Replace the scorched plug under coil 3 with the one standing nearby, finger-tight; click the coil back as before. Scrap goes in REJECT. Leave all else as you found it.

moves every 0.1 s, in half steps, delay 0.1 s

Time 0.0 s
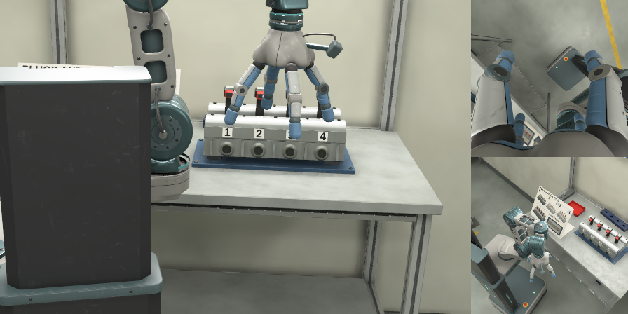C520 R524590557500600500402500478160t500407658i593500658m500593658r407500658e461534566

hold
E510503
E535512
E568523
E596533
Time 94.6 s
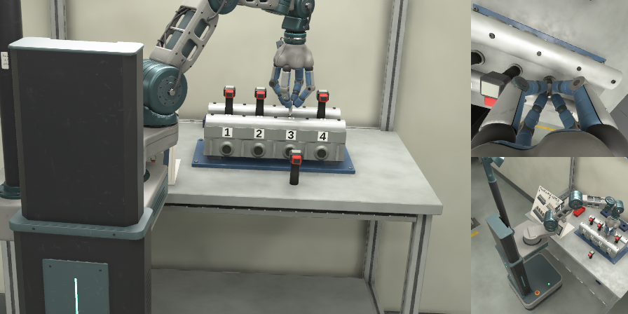C520 R543624715500600500594499466017t500482657i518500657m500519657r482500657e489548669

R500500500501388502500
R499500498500388500500
R499500498500388500500
R500498500500390500500
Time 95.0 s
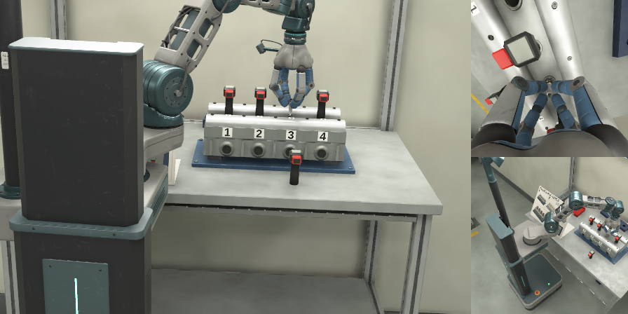C520 R543624715500600500588500547017t500482657i518500657m500519657r482500657e491547667

R502500499500390500500
R500500500500388500500
R500500500500388500500
R500500500500388500500
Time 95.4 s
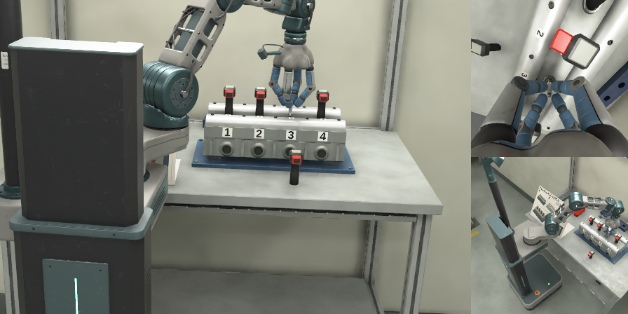C520 R543624715500600500525500597017t500482657i518500657m500519657r481500657e493547665

R500500500500388500500
R500500500500388500500
R500500500500388500500
R500500500500388500500
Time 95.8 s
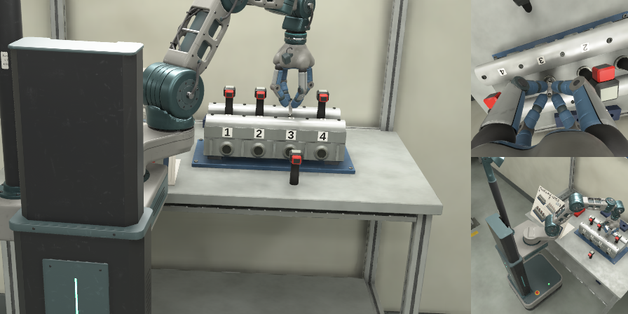C520 R543624715500600500445500583017t500482657i518500657m500519657r481500657e495546663

R500502500500388500500
R500504500500388500500
R500506500500388500500
R498506501500396500500
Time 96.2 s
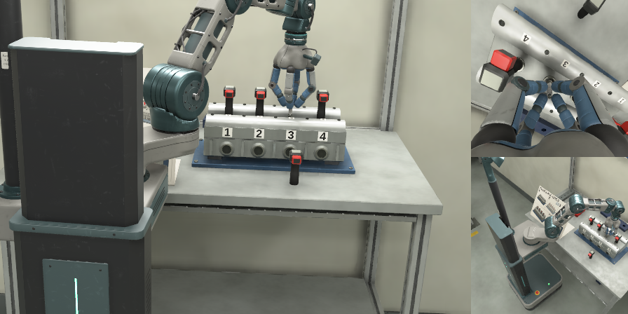C520 R543625715499600500401500515017t500482657i518500657m500519657r481500657e497547662

R500504500502436499500
R500500500502476499500
hold
hold
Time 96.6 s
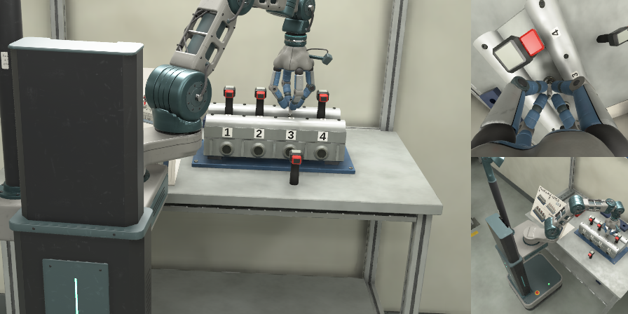C520 R543625715500600500403500475017t500482657i518500657m500519657r481500657e498547660

Rt500504500i495500500m500495500r505500500
hold
Rt500504500i495500500m500495500r505500500
Rt500504500i495500500m500495500r505500500
Rt500504500i495500500m500495500r505500500
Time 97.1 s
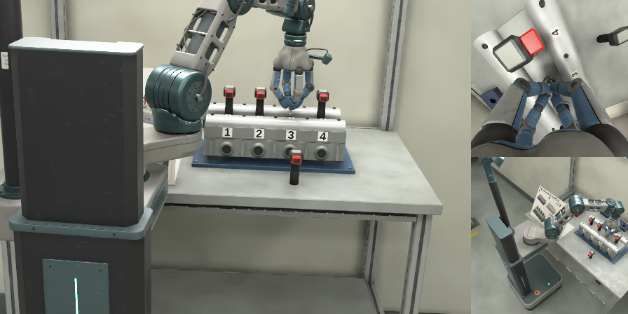C520 R543625715500600500403500475009t500486657i514500657m500514657r486500658e498547660

Rt500500499i499500499m500499499r502500499
Rt500511494i482500489m500482489r518500489
R500502500t500522485i466500474m500467474r534500474
R500500500500508500500t500529479i457500462m500458463r542500462
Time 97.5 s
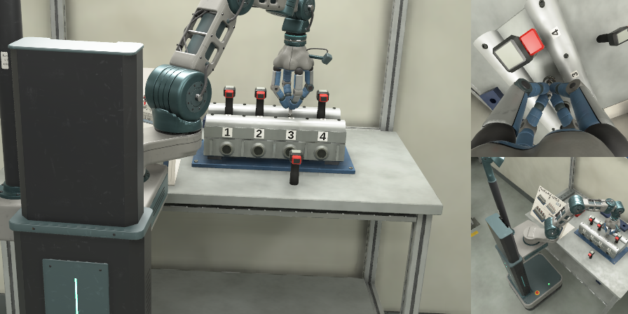C520 R543625715500600500403500476006t500487657i512500658m500512657r488500658e498547660

R500498500500546500500i458500464m500459465r541500464
R500498500500588500500t500527480i459500464
R500498500500608500500t500526481
R500498500500612500500
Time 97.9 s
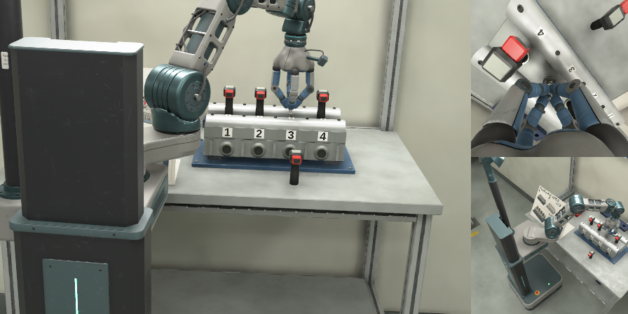C520 R543626715500600500400500509003t500489656i511500657m500511656r489500657e497547661

R500498500500612500500
R500498500498612501500
R500498500498612501500
R500498500500612500500
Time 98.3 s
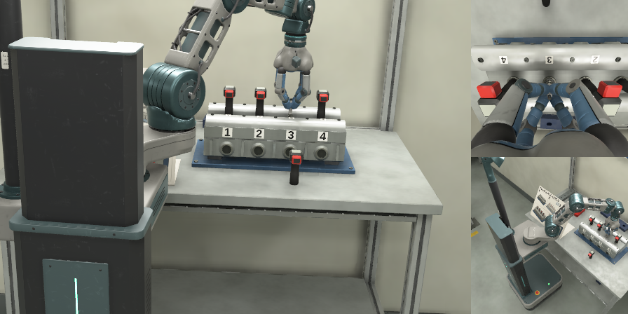C520 R543626715500600500439500580003t500489656i511500657m500511656r489500657e495547663

R500498500500612500500
R500498500500612500500
R500498500500612500500
R498498501500612500500
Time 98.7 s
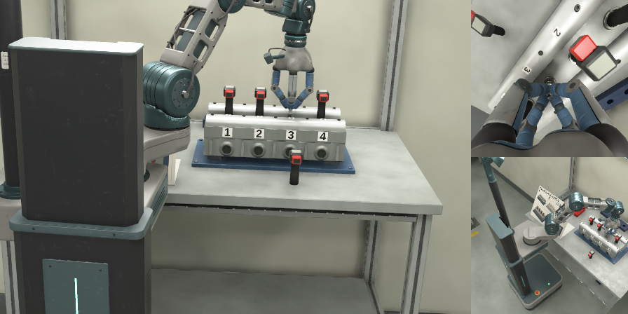C520 R543626715500600500518500598002t500489656i511500657m500511656r489500657e493547665

R500498500500612500500
R500498500500612500500
R500500500500612500500
R500500500500612500500
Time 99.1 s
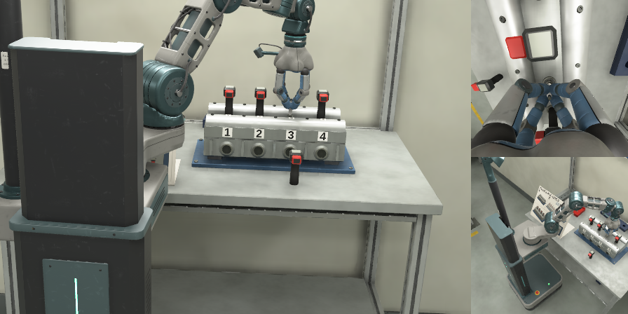C520 R543626715500600500585500552002t500489656i511500657m500511656r489500657e491547667

R500500500500612500500
R500500500500612500500
R500500500500612500500
R500500500500612500500
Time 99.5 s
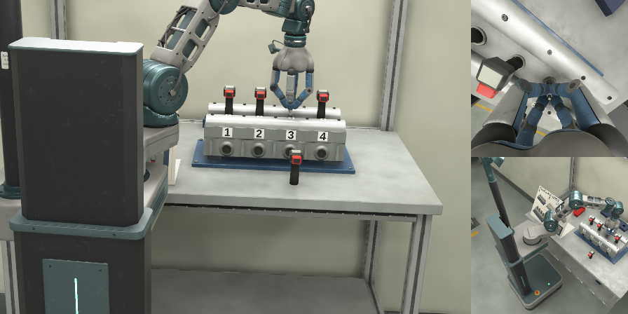C520 R543626715500600500596500472002t500489656i511500657m500511656r489500657e489548669

R500500500500612500500
R500500500500612500500
R500500500500612500500
R500500500500612500500
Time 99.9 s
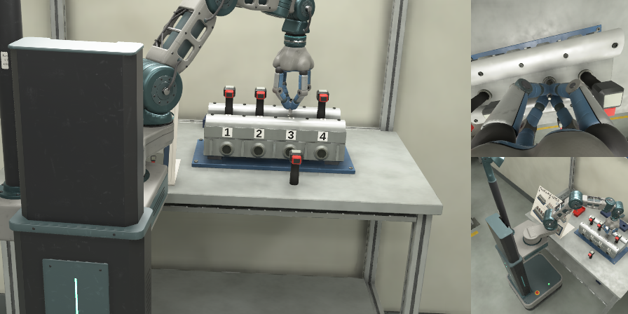C520 R543626715500600500543500410002t500489656i511500657m500511656r489500657e488549670

R500500500500612500500
R500500500500604500500
R500500500499566498500
R500500500499524498500
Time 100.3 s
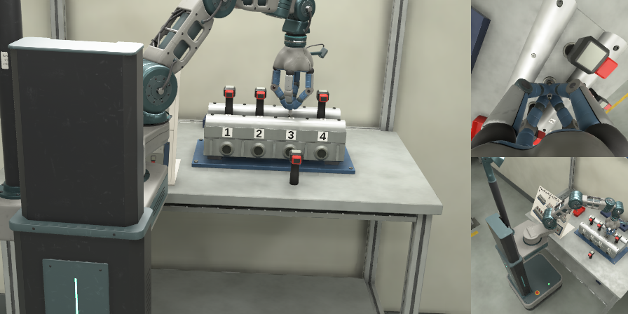C520 R543626715499600500464500407002t500489656i511500657m500511656r489500657e487551671

R500500500500504500500
hold
hold
Rt500520487i467500475m500468476r533500475
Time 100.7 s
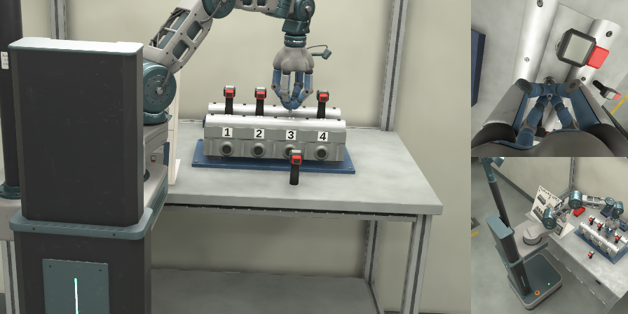C520 R543626715500600500454500411003t500489656i511500657m500511656r489500657e487551671

Rt500507496i488500493m500488493r512500493
Rt500499500i501500500m500501500r499500500
Rt500497500i503500500m500503500r497500500
Rt500496500i504500500m500504500r496500500
hold
Rt500499500
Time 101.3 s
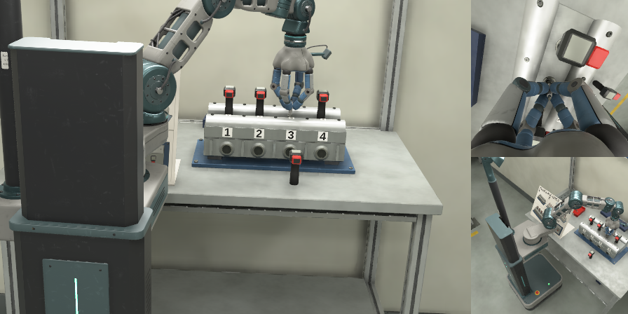C520 R543626715500600500455500411011t500485656i515500657m500515657r485500657e487551671

Rt500499500i502500500m500502500r497500500
R500498500500492500500t500498501i502500500m500502500
R500494500500454500500i502500500m500502500
R500492500500412500500t500498501
R500492500500392500500m500501501
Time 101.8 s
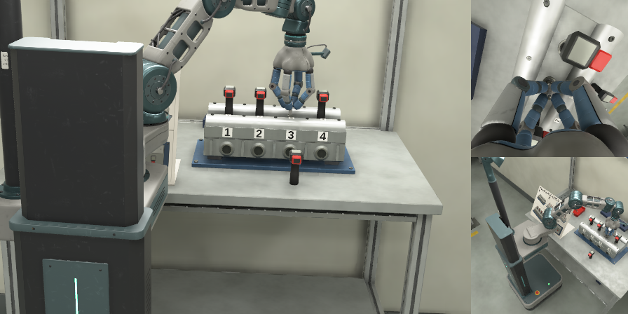C520 R543626715500600500468500405015t500483657i517500657m500517657r482500657e487551671

R500494500500388500500m500501501
R500496500500388500500r499500500
R500498500500388500500
R500500500501388502500
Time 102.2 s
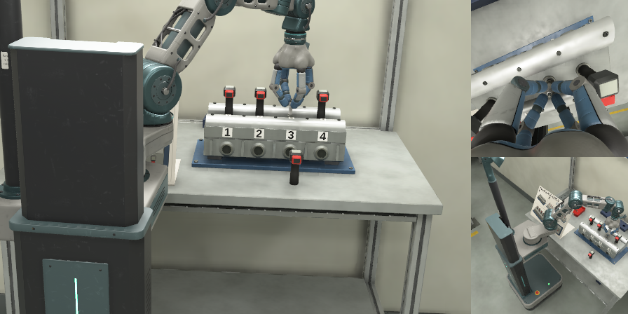C520 R543624715500600500547499412018t500482657i518500657m500519658r482500657e488549670

R500500500501388502500
R500500500500388500500
R500500500500388500500
R500500500500388500500
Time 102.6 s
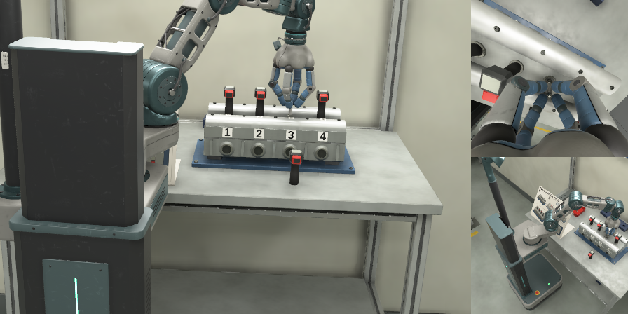C520 R543624715500600500597500476018t500482657i518500657m500519658r481500657e489548668

R500500500500388500500
R500498500500388500500
R500498500500388500500
R500500500500388500500
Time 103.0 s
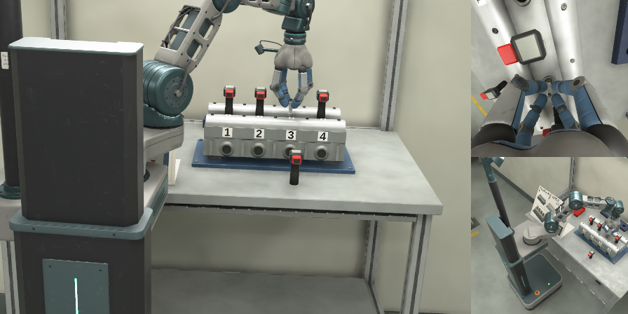C520 R543624715500600500583500556018t500482657i518500657m500519658r481500657e491547666

R500500500500390500500
R500500500500390500500
R500500500498388501500
R500500500498388501500
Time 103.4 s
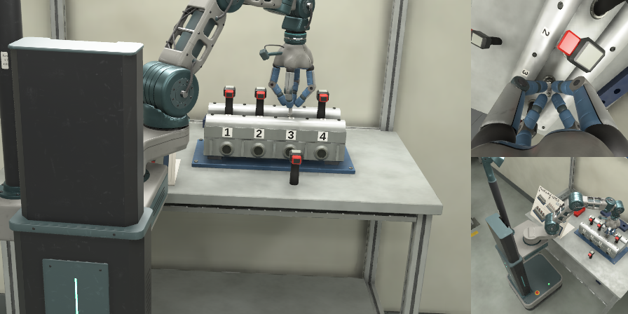C520 R543624715500600500515500599018t500482657i518500657m500519658r481500657e493546665

R498500501500388500500
R499500498500388500500
R499500498500388500500
R500502500500388500500
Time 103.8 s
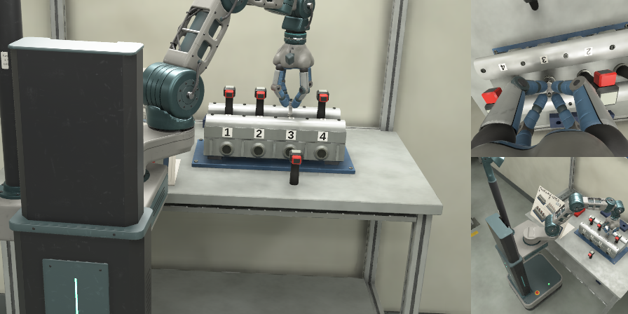C520 R543624715500600500437500577018t500482657i518500657m500519658r481500657e495547663

R501504502500388500500
R500506500500388500500
R500508500500396500500
R500504500500434500500
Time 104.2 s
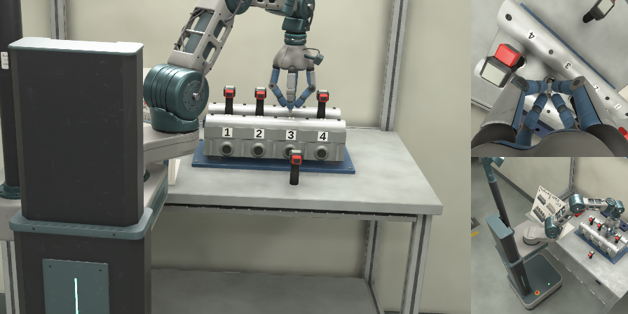C520 R543625715500600500400500505018t500482657i518500657m500519658r481500657e497547662

hold
hold
hold
Rt500504500i496500500m500495499r504500500
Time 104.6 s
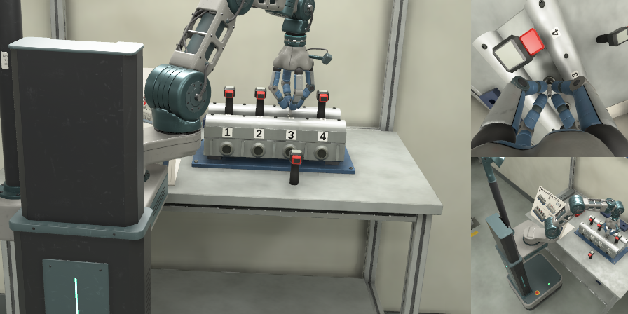C520 R543626715500600499403500476018t500482657i518500657m500519658r481500657e498547661

Rm500495499
Rt500505500i496500500m500495500r504500500
Rt500505500i496500500m500496500r504500500
Rt500505500i496500500m500496500r504500500
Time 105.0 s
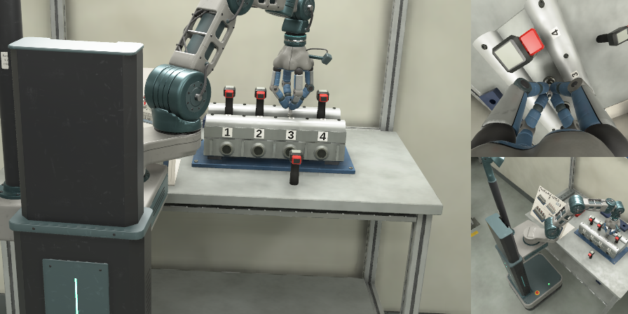C520 R543626715500600500403500476009t500486657i514500657m500514657r485500657e498547661

Rt500499500i496500500m500501500r504500500
R500500500500524500500t500502499i499500499m500498499r501500499
R500502500500568500500t500513492i482500489m500481489r517500489
R500502500500600500500t500524484i467500475m500465475r532500476
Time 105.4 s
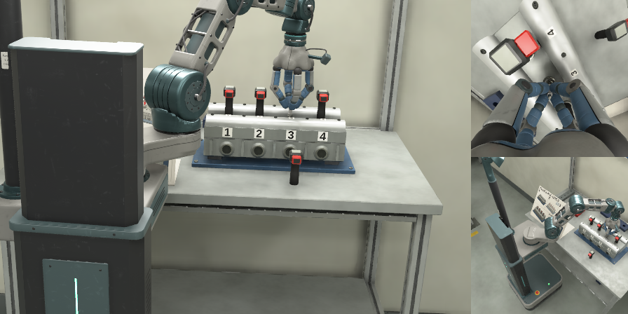C520 R543625715500600500401500489007t500487658i513500658m500514658r487500657e497547661

R498500501500612500500t500530478i458500463m500457463r541500464
R498498501500612500500i459500465r540500466
R498498501500612500500
R498498501500612500500m500459464
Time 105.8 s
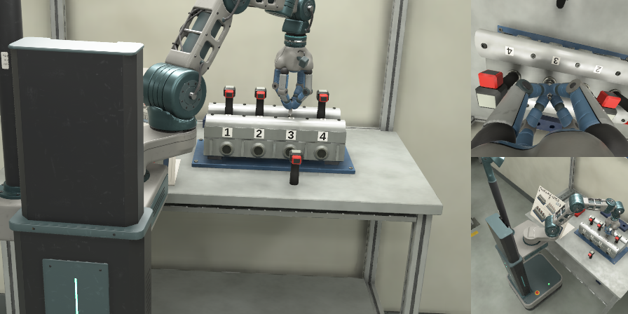C520 R543626715500600500424500565003t500489656i511500656m500511657r489500656e496547663

R498498501500612500500
R498498501500612500500
R500498500500612500500
R500498500500612500500
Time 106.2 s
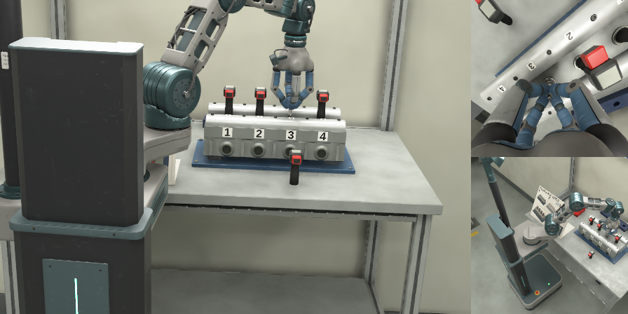C520 R543626715500600500498500600003t500490656i511500656m500511657r489500656e494547664

R500498500500612500500
R500498500500612500500
R500498500500612500500
R500498500500612500500
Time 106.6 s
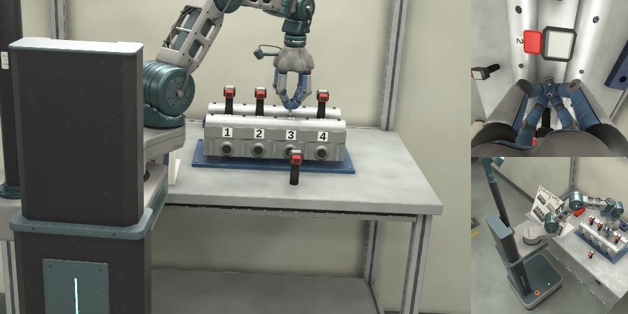C520 R543626715500600500573500569002t500489656i511500656m500511657r489500656e492547666

R500498500500612500500
R500498500500612500500
R500498500500612500500
R500498500500612500500
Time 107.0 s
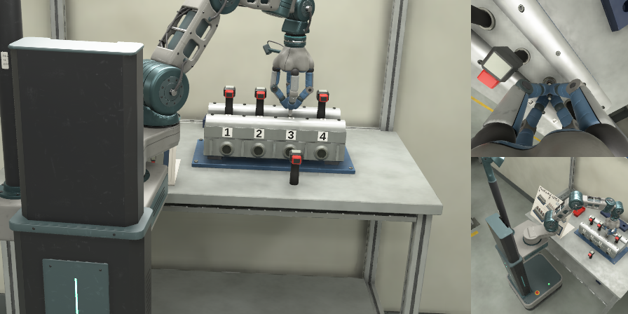C520 R543626715500600500600500492002t500490656i511500656m500511657r489500656e490548668

R500498500500612500500
R500498500500612500500
R500498500500612500500
R500498500500612500500
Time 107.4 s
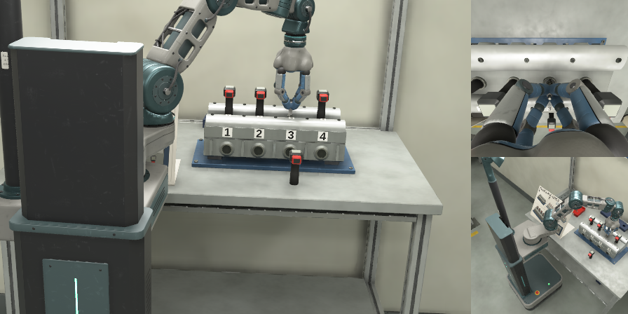C520 R543626715500600500561500421002t500490656i511500656m500511657r489500656e488549670

R500498500500612500500
R500498500500612500500
R500498500500612500500
R500498500500586500500
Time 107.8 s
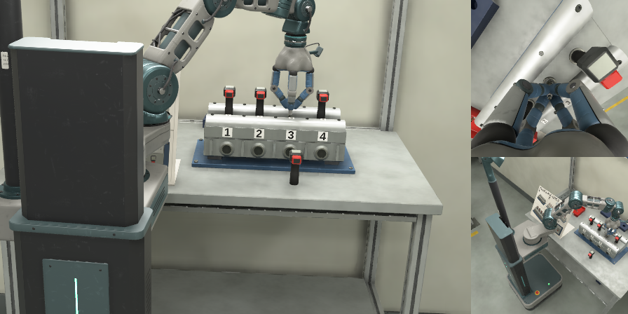C520 R543626715500600500482500402002t500490656i511500656m500511657r489500656e487550671

R500498500500542500500
hold
Rt500528480m500458463
R500498500499500498500
